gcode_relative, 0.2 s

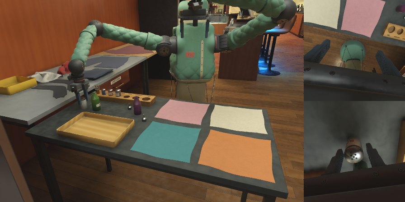R 674 -726 50, 0 0 -100, -96 28 0, 54. L 678 -79 403, 0 0 -100, -29 -96 0, 110. Base. Camera 1753 -198 525, -91 -9 -41, -8 100 -5

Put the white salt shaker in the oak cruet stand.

T1 G91 G1 X0.2 Y0.1 Z-0.4 A0.0 B0.0 C0.0 S48.2
